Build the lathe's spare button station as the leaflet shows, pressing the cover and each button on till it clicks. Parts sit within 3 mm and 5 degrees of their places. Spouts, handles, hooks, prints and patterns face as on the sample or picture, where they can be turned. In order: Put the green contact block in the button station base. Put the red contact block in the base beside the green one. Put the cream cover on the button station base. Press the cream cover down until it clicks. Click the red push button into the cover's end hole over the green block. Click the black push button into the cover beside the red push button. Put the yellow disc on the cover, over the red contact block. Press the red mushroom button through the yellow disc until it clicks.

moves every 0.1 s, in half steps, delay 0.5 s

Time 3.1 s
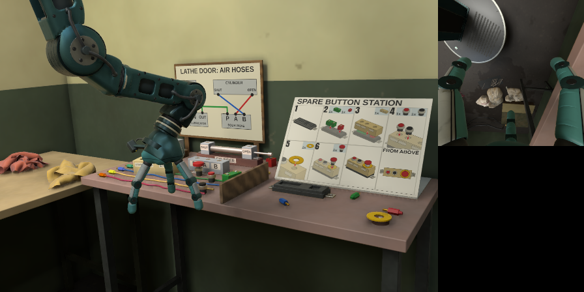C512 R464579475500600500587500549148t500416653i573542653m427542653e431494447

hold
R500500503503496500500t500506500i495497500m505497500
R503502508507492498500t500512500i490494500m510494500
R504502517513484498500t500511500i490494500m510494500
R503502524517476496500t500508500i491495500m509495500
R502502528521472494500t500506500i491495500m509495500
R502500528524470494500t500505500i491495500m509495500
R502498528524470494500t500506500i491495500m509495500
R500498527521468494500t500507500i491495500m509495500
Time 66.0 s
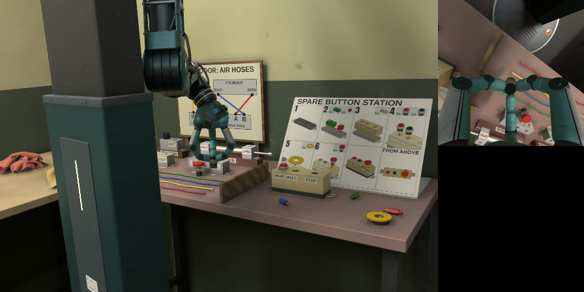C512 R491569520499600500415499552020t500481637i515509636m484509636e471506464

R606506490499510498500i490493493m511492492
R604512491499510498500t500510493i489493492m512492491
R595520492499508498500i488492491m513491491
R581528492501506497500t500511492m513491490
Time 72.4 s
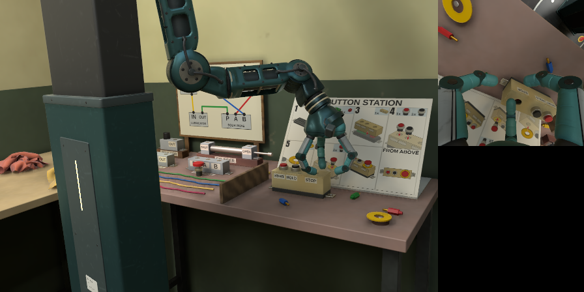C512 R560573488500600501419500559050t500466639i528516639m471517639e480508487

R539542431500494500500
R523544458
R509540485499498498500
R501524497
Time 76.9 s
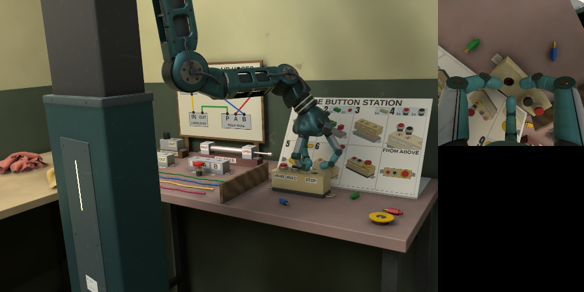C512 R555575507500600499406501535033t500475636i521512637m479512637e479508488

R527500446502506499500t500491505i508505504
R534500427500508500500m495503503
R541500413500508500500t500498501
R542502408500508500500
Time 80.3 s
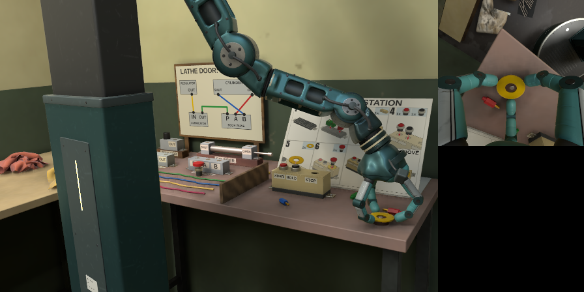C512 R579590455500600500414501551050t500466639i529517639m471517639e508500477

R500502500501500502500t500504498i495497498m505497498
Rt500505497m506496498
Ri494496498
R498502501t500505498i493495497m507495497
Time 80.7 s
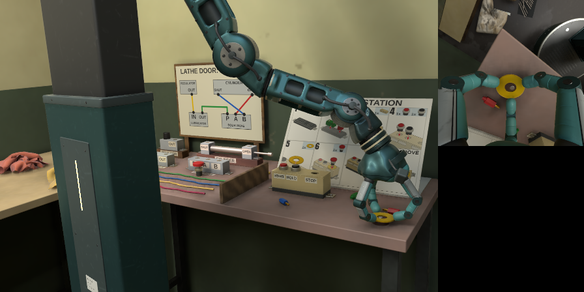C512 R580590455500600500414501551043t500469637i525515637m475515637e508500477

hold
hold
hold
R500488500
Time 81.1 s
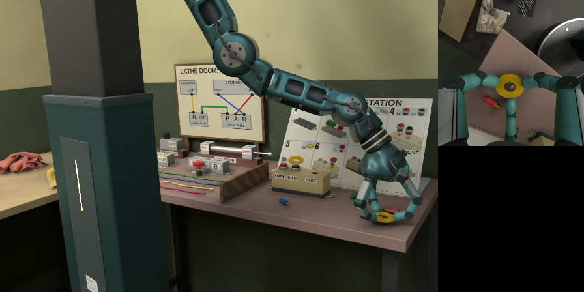C512 R580589455500600500414500551042t500468638i524514636m476514636e508500477

R499470503
R496450512
R485438529t500505497i493494496m507495496
R475444553i493494496m507495496
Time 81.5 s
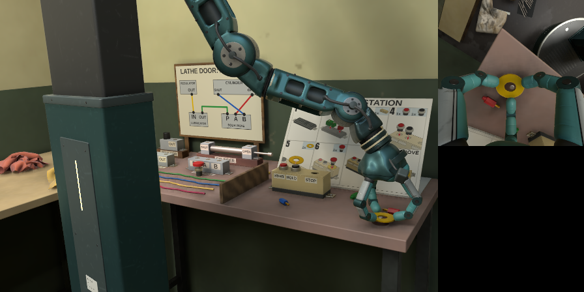C512 R579589455500600500414500551042t500469637i525514637m476514637e508500477

R466458575i493494496m506495496
R460476589i493494496m506495496
R460486591i493494496m506495496
R459494590i493494496m506494496
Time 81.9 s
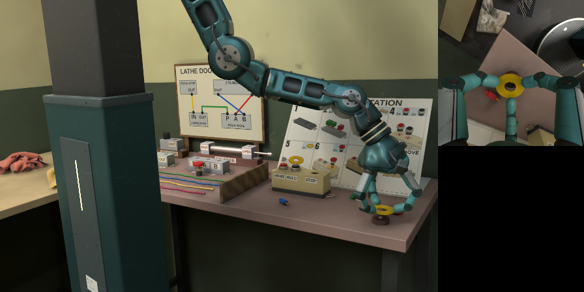C512 R579584456500600500414500551042t500469638i525514637m476514637e504502478

R460498589i493494496m506494496
R459502590i493494496m506494496
R459502590i493494496m506494497
R462502585i493494496m506494497
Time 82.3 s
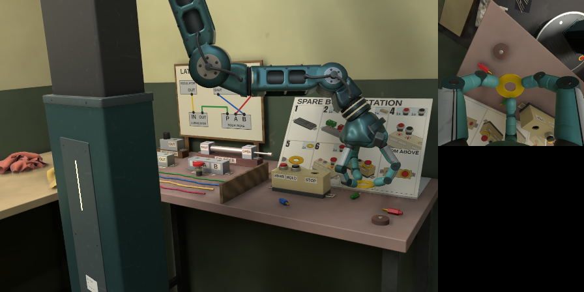C512 R572574470500600500414500551042t500469637i525514637m476514637e492506484

R466504575i494494496m506494497
R476508551i494494496m506494496
R485512529i494494496m506494496
R494510513i494494496m506494496
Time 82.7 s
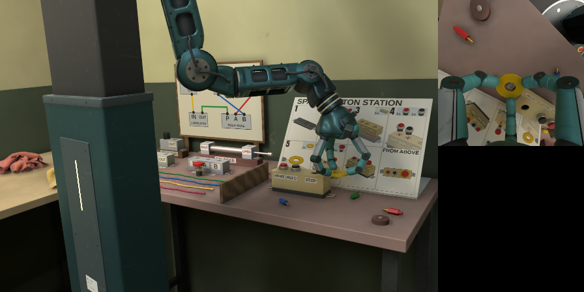C512 R565573487500600500414500551042t500469637i525514637m476514637e484507487

Ri494494496m506494497
Rt500506497i494494496m506494497
Ri494494497m506494497
Ri494494497m505494497
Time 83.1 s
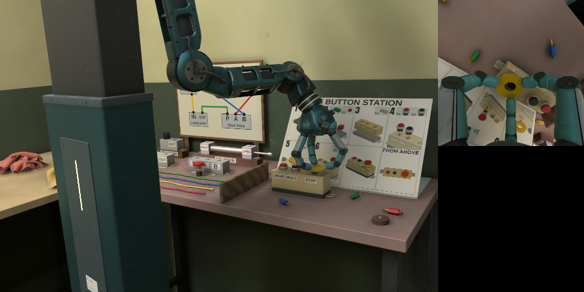C512 R557574505500600499414500551042t500469637i525514637m476514637e481508489

Ri494494497m505494497
Ri494493496m505494496
Ri494493496m505494497
R500502500i494493496m505494497
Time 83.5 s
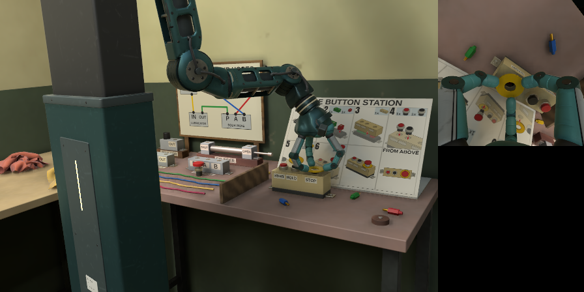C512 R556575507500600500414500551042t500469637i525514637m476514637e481508489

R500508500i494493497m505494497
R500514500i494493497m505494497
R500512500i494493496m505494496
Ri494493496m505494497
Ri495493496m505494497
Ri495493496m505494497
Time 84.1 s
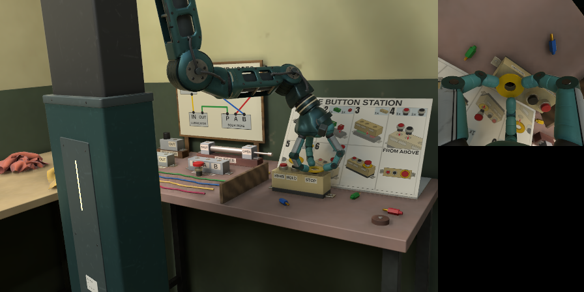C512 R556576507500600500414500551042t500469637i524514637m476514637e481508489

Ri495493496m505494497
Ri495493496m505494497
Rt500504498i496495498m504495498
R500498500t500501499i499498499m501498499
Rt500499501i501500500m499500500
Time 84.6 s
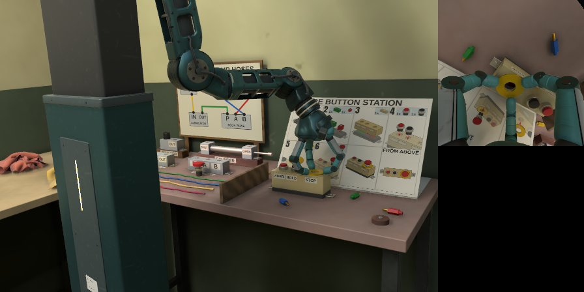C512 R556577507500600500414500551042t500469637i524514637m476514637e482508489

R500496500i501501500m499501500
Rt500498503i502501500m498501500
Rt500497503i505503502m495503502
Rt500499500
hold
Rt500500499
hold
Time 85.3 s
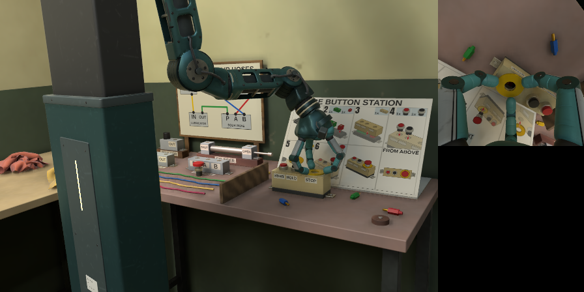C512 R556577507500600500414500551043t500468638i525515637m475514637e482508489

hold
R497486502
R491474508500498500500
R468474524
R442480543500496500500t500503497i498499497m502499497
R427488556502492499500t500502499i497498499m503498499
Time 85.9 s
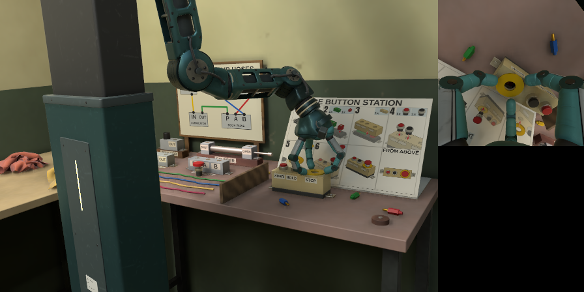C512 R556577507500600500414500551051t500466639i530517639m471517639e481508489

R420492560503490501500t500506498i492496497m508496497
R418496561504488502500t500500501i499499499m501499499
R418498561504488502500t500504497i494497496m506497496
R418498561504488502500t500498499i503502500m497502500
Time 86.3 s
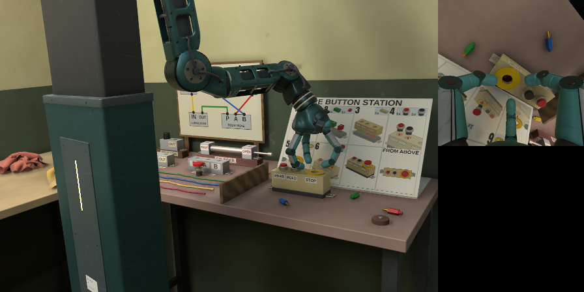C512 R553573509500600500413500550052t500466639i530517639m471517639e479508488

R418500564504488502500
R418500564504488502500
R418502564504488502500
R418502564504488502500
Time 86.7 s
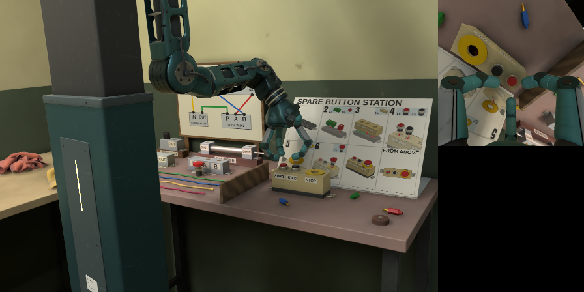C512 R539571520500600501411500545041t500470637i525514637m475514637e472508484

R419502563504488502500
R418504564504488502500
R418506564505488504500
R418508564503488505500
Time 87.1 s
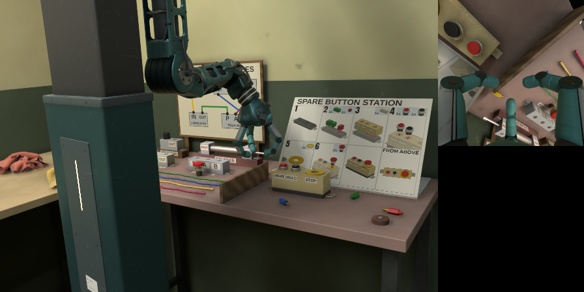C512 R519570535500600503407499535045t500469636i527515636m473515636e471508481

R421512562502490503500
R424518560502490503500
R435524550
R456530531501496502500
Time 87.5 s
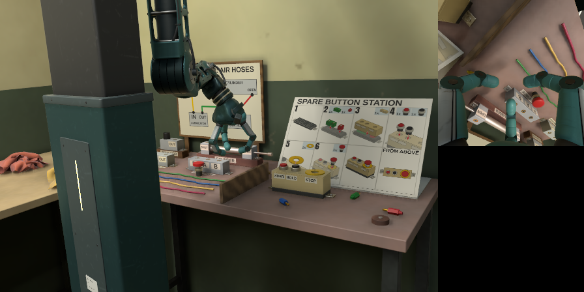C512 R501571548500600505404498527046t500469636i527516636m473516636e473508485

R481530515
R495518503
hold
hold
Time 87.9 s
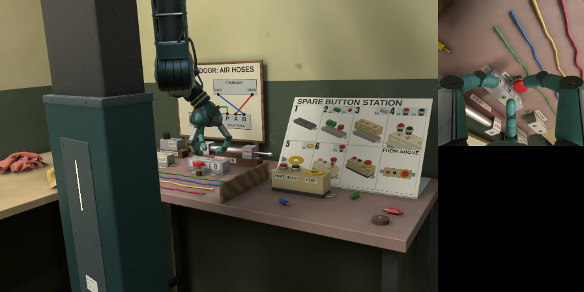C512 R484574561498600507402496519046t500469636i527516636m473516636e472508495

hold
hold
hold
R500512500
